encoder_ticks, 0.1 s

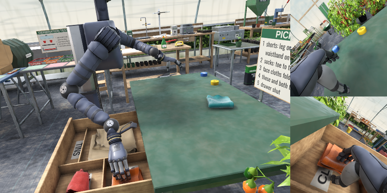R joints -48 2 38 104 -30 -36 94, 90 -587 707, 18 -28 -94, 1 -96 28, 49, tips 15 16 124, 21 80 125, 4 80 126, -12 80 121, -28 82 109. L joints 55 57 -82 123 11 -66 82, 524 205 908, 26 0 -97, -97 -1 -26, 88, tips 15 5 124, 21 -98 126, 4 -99 126, -13 -99 122, -27 -99 105. Torso joints 730. Base. Camera 139 -1234 1317, 8 92 -38, 99 -13 -9
1501,2066,2480,3226,1702,1640,3114,49,15,16,124,21,80,125,4,80,126,-12,80,121,-28,82,109,2679,2698,1111,3442,2170,1293,2980,88,15,5,124,21,-98,126,4,-99,126,-13,-99,122,-27,-99,105,730,0,0,2048

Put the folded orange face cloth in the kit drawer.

1486,2083,2470,3236,1747,1623,3101,51,15,13,125,21,79,125,4,80,126,-12,80,121,-28,82,109,2679,2698,1111,3442,2170,1293,2980,88,15,4,124,21,-98,126,4,-99,126,-13,-99,121,-27,-99,105,730,0,0,2048
